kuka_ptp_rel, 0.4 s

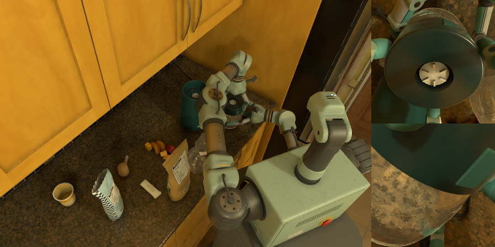R joints 14 5 10 95 92 -74 48, 588 -134 975, 67 72 -16, 73 -68 0, 102, tips 0 -92 141, 33 27 147, -33 26 148. L joints 95 -13 -105 45 -105 99 -127, 571 -109 1055, 0 0 -100, -89 -46 0, 97, tips 0 58 147, 49 -27 146, -49 -28 146. Torso joints 469. Base. Camera -235 461 2105, 57 -24 -78, -38 -93 1

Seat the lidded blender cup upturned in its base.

R: PTP_REL {A1 0.02, A2 -0.04, A3 -0.02, A4 -0.01, A5 -0.06, A6 0.00, A7 0.01}
R: GRIP(84.8)
L: PTP_REL {A1 0.19, A2 -0.27, A3 -0.62, A4 -0.38, A5 0.82, A6 -0.26, A7 -10.18}
L: GRIP(81.9)
